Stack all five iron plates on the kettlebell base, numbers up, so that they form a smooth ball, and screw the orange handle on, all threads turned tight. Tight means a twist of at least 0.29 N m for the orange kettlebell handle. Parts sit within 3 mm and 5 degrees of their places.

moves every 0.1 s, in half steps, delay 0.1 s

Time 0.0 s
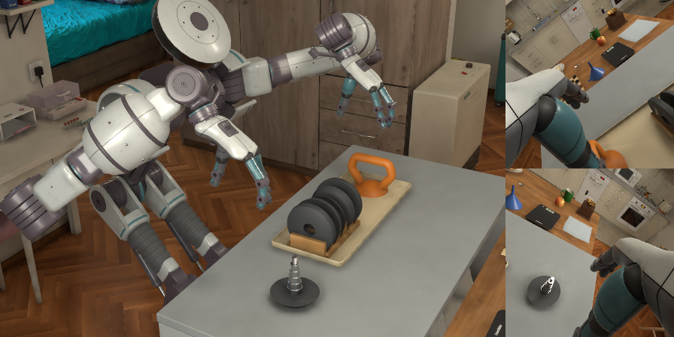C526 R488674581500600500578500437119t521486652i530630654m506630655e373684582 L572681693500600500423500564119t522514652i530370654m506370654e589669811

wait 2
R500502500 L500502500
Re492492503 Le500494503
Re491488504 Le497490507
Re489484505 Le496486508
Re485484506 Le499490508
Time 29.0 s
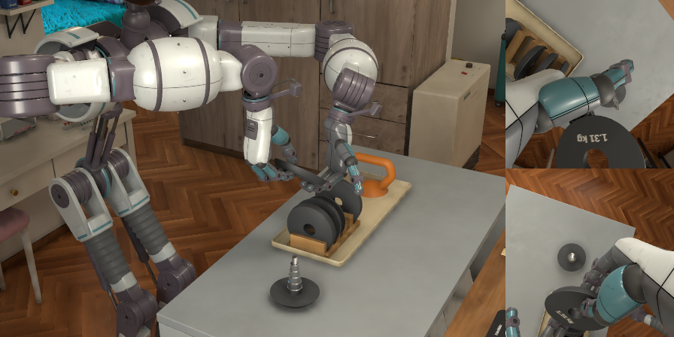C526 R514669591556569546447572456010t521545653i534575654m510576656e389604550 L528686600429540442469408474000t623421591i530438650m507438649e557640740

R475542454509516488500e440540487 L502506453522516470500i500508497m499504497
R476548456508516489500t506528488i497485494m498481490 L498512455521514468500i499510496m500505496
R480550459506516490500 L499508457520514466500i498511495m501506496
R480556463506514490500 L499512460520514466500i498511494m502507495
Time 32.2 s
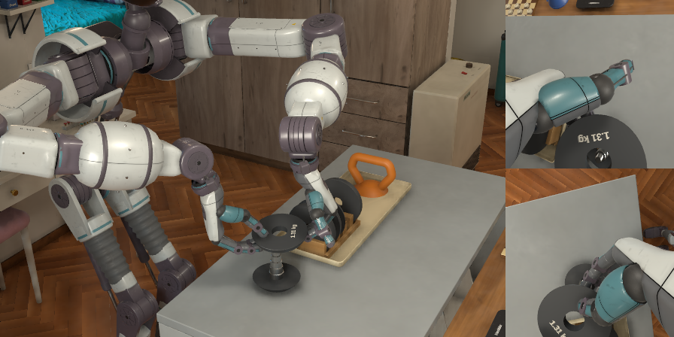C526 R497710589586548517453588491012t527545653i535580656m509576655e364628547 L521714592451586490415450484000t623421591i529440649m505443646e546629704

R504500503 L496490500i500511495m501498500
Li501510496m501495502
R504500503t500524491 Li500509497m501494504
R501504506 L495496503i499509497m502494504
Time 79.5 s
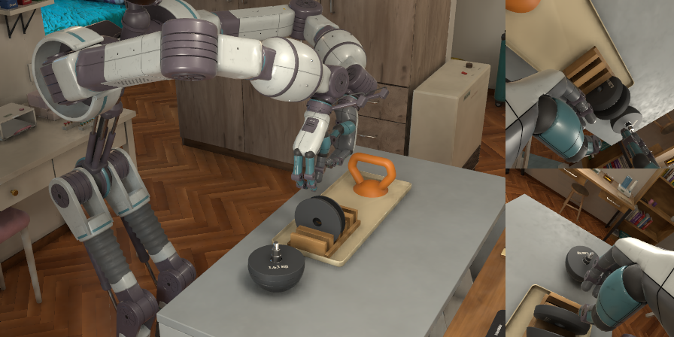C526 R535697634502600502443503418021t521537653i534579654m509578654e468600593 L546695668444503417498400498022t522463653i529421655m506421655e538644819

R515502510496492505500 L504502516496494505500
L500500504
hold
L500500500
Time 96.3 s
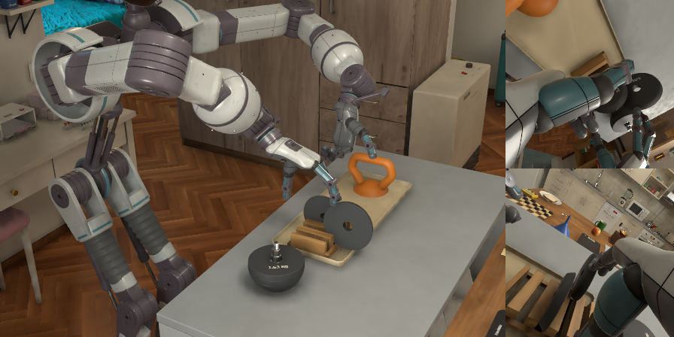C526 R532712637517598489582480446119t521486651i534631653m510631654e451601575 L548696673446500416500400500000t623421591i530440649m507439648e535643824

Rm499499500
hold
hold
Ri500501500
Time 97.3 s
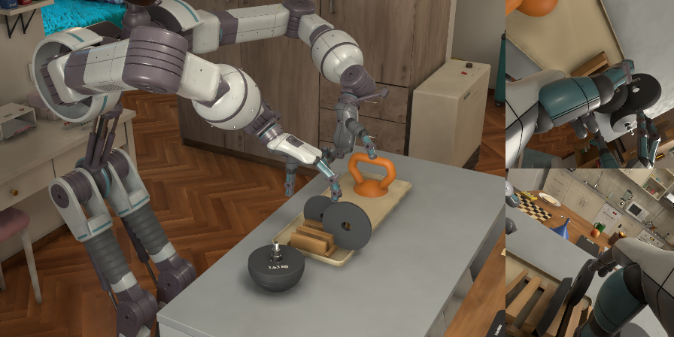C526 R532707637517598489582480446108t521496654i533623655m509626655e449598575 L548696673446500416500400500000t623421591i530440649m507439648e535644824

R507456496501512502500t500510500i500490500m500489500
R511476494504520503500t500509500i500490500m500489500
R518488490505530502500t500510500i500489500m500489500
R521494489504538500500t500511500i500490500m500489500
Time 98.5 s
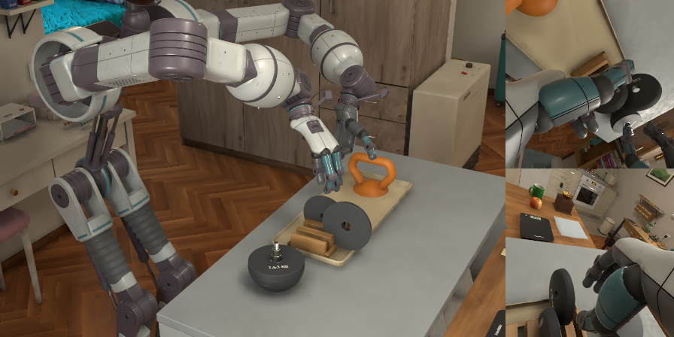C526 R542699632507599491531489406037t521528654i533585655m509587655e460598585 L548696673446500416500400500000t623421591i530440649m507439648e535643824

R520496487505540502500t500504500m500495500
R520496487504540503500t500501499i500497499m500498499
R520498487504540503500t501509497i500494498m500494498
R521496489504540500500t500502500i500499500m500499500
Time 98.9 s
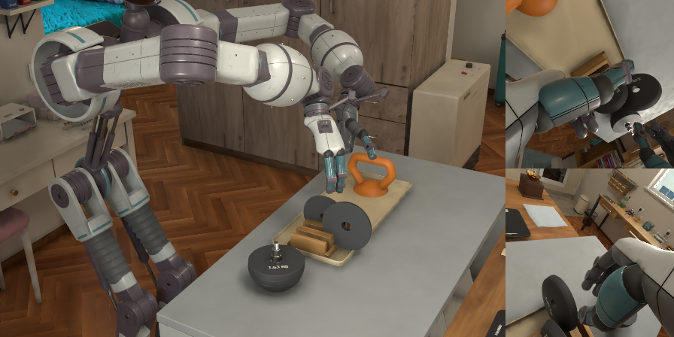C526 R546698629504600493500493400024t521536653i533580654m509580654e466602589 L548696673446500416500400500000t623421591i530440649m507439648e535643824

R518498488505540502500t501507499i500497500m500497500e523512522
R519496485505540502500t501510498i499496499m500496499e521516518
R520494487505540502500t500497500i500502500m500502500e522516520
R518498488505540502500
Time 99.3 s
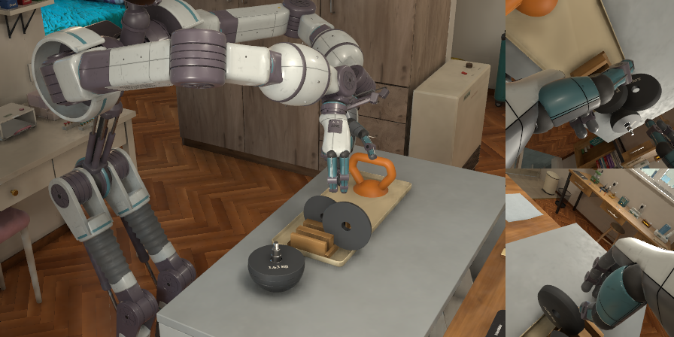C526 R549697627502600496475497403012t523544651i533576654m509576653e470605592 L548696673446500416500400500000t623421591i530440649m507439648e535643824

R518496488505538502500t499491502
R517500489504534503500
R513498491503524501500
R509498495502516499500
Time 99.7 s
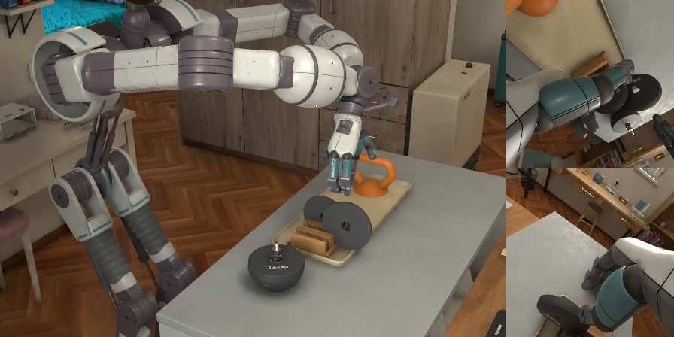C526 R553696625500600500450500413025t521535653i533581654m509581654e474610595 L548696673446500416500400500000t623421591i530440649m507439648e535643824

R503500496500508500500
R500500500
R500500500
hold
hold
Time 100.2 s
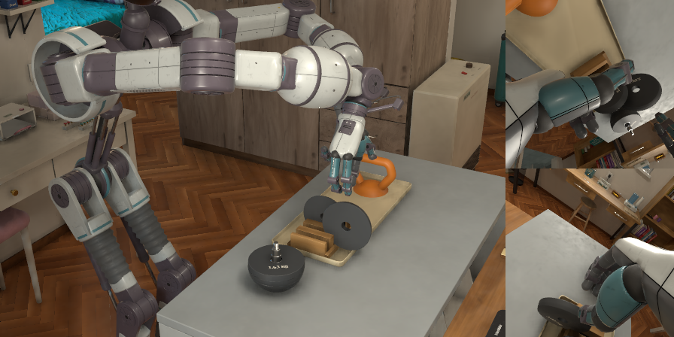C526 R554696624500600500447500415025t521535653i533581654m509581654e474610596 L548696673446500416500400500000t623421591i530440649m507439648e535643824

R500510500 Lt492520523i500476504m499474506
R500524500 Lt472549547i500471505m499472507
R501544502500498500500 Lt438564556
R503556501 Lt405554540
R503558501 Lt423532518m500498500
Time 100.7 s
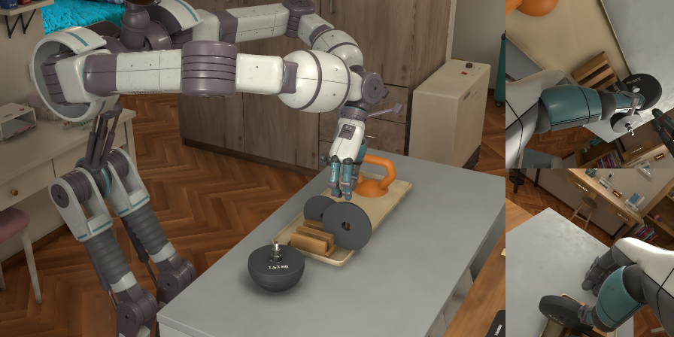C526 R554702624500600500448500415025t521535653i533581654m509581654e476614596 L548696673446500416500400500042t584475644i530413654m506412655e535643824

R500552500
R500546500 Lt487503499
R498550501 Lt497498499
R500552500 Lt499493499
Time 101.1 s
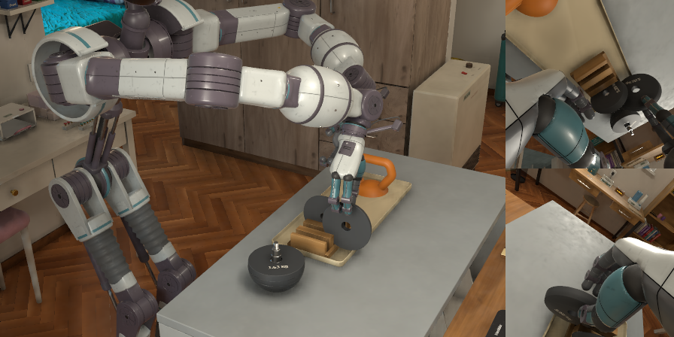C526 R554712624500600500448500415025t521535653i533581654m509581654e477619596 L548696673446500416500400500064t522495654i530411654m506412655e535643824

R500554500 Lt500491500
R500546500 Lt500489500
R500532500 Lt500489500
R500516500 Lt500488500
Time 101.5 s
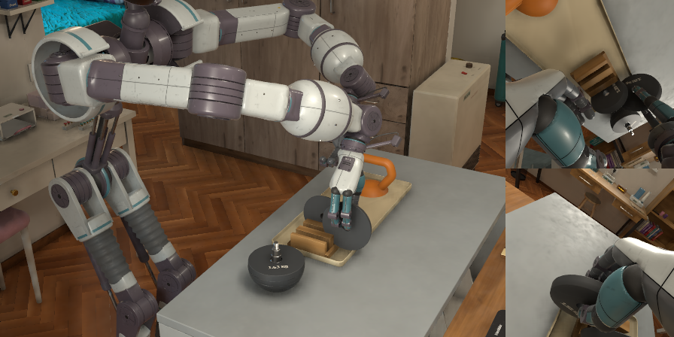C526 R554723625500600500448500415025t521535653i533581654m509581654e478626597 L548696673446500416500400500053t522484654i530411654m506412655e535643824

Lt500494500i500503500m500501500
Lt501484497i500511498m500505498
Lt500498500i500499500m500499500
R500500500 Lt500497500i500499500m500499500
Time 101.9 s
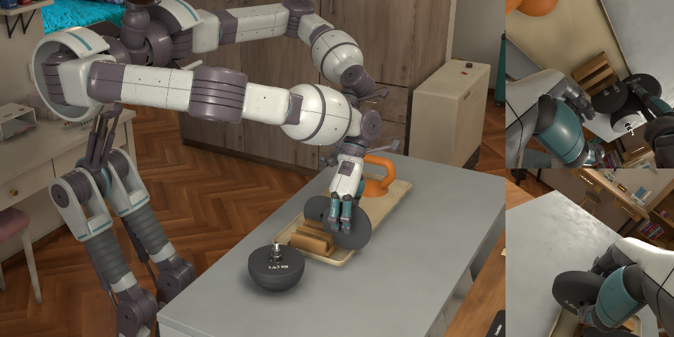C526 R554724625500600500448500415025t521535653i533581654m509581654e478627597 L548696673446500416500400500035t522471652i530418654m506414654e535643824

Rt500504500i500498500m500498500 Lt499503501i500493501m500497501
Rt500505500i500496500m500496500
Rt500505500
Rt500504500i500496500m500496500
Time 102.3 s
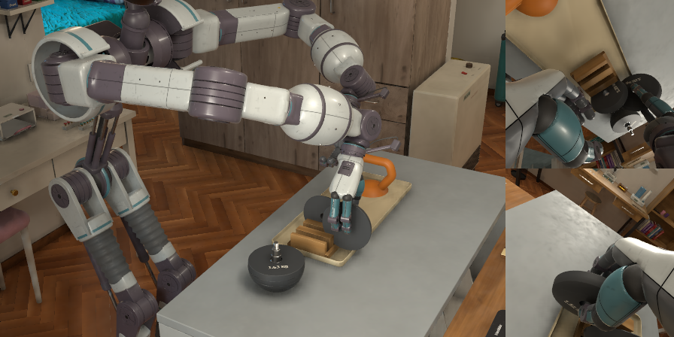C526 R554724624500600500448500415019t522539653i533578654m509578654e478627597 L548696673446500416500400500040t522472653i530412654m506412654e535643824

Rt500504500i500496500m500496500
Rt500504500i500496500
Rt500499500i500496500m500496500
Ri500496500m500496500
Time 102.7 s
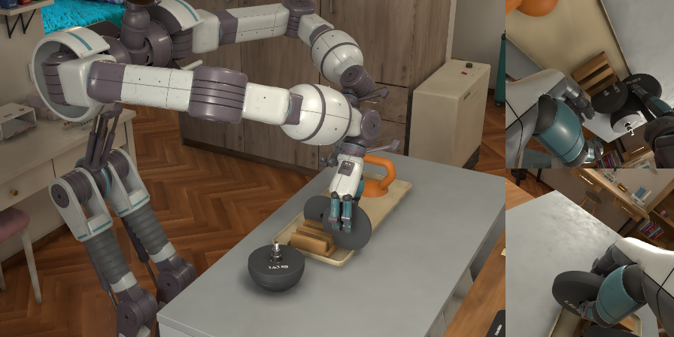C526 R554724625500600500448500415012t522542653i533574654m509574654e478627597 L548696673446500416500400500041t521472653i530411654m506412654e535643824

Ri500498500m500496500
Rt501513497i499496498m500497498
Rt502525492i498491496m500492496
Rt504534487i498486494m499488493
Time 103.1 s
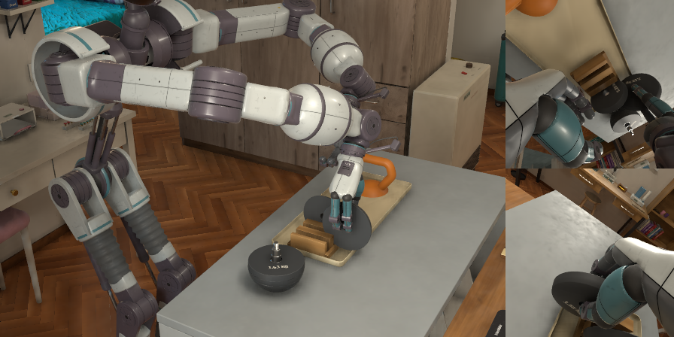C526 R554724624500600500448500415010t522541653i533571654m509572654e478627597 L548696673446500416500400500041t521472653i530411654m506412654e535643824

Rt503530487m499487493
Rt503528488i498485494m498486493
hold
Rt502526489i497484494m499485493
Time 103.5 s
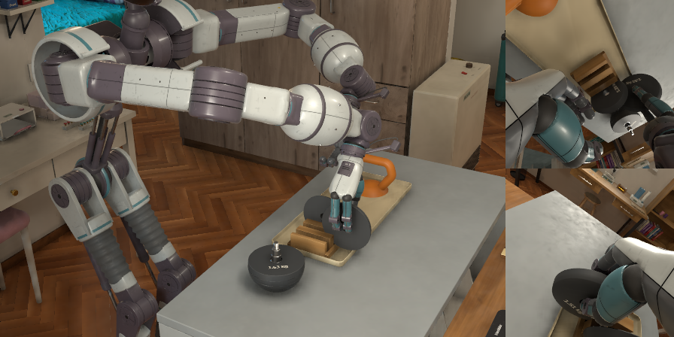C526 R554724624500600499447499415005t522547652i534572654m509572654e479627597 L548696673446500416500400500041t521472653i530411654m506412654e535643824

hold
hold
R502494504
R501488502
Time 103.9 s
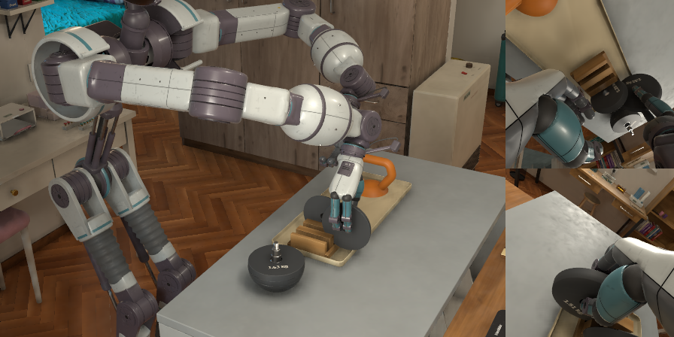C526 R554724624499600499447499415005t522547652i534572654m510572654e479627598 L548696673446500416500400500041t521472653i530411654m506412654e535643824

R503482501
R503472501
R502458504
R502444504t503528488i497485494m498486493
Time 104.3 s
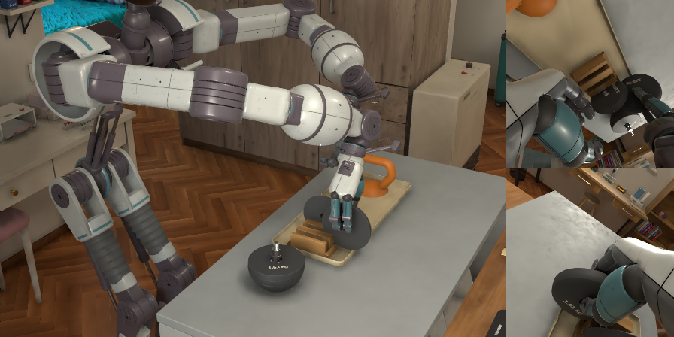C526 R554724624499600499447499415005t522547652i534572654m510573654e478626597 L548696672446500416500400500041t521472653i530411654m506412654e535643824

R502426504e488452495
R501400502
R500380500
R497378499
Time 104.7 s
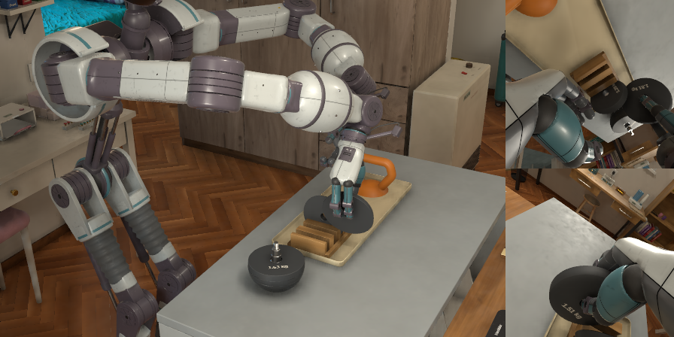C526 R554709625500600500448500415003t522549651i533570654m509573655e476615596 L548696673446500416500400500041t521472653i530411654m506412654e535643824

R489384501
R481390503e475420500 L497498499
R464404506e469412501 L493492492e500506500
R447416506e461420492 L485482485e505498493
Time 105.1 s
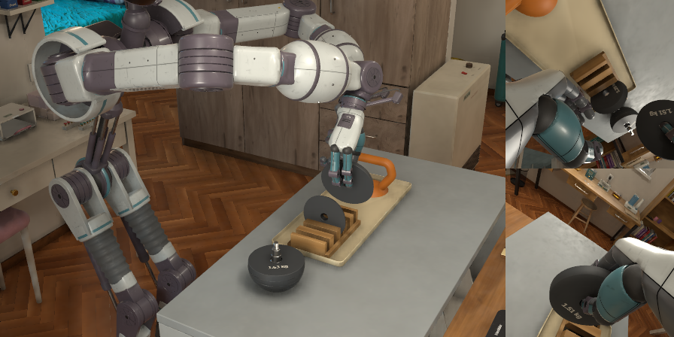C526 R552690625500600500448500415003t522549651i533570654m509573655e472605595 L548696672446500416500400500041t521472653i530411654m506412654e535643824

R425426509500502500500e453438476 L474466469e513486482
R408440511e445430478 L462458452
R403446510e439402497 L459446441
R404446511e437392509 L458444439
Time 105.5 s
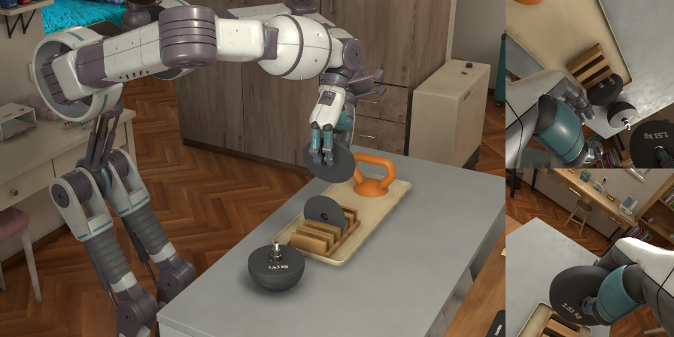C526 R536676627501600499447500415003t522549651i533570654m509573655e460586592 L543689665446500416500400500041t521472653i530411654m506412654e538641819

R415454512501502502500e445426500 L458446443
R433462511e456458490 L462448448
R455474506e471480489 L473460458
R474480503e481486494 L482476471
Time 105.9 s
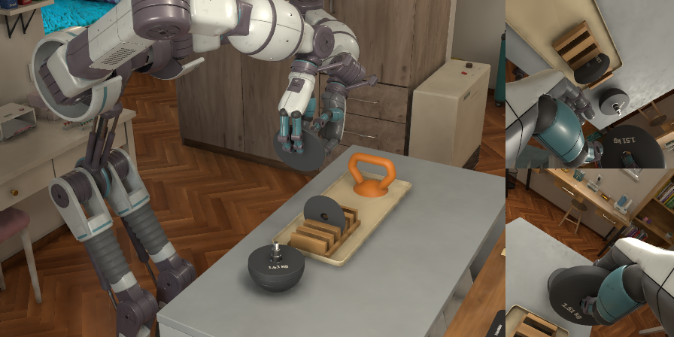C526 R521669629501600499447500415003t522549651i533570654m509573655e451575591 L535679653446500416500400500041t521472653i530411654m506412654e543637811

R487484500e490492499 L492488489
Re496494502
hold
hold
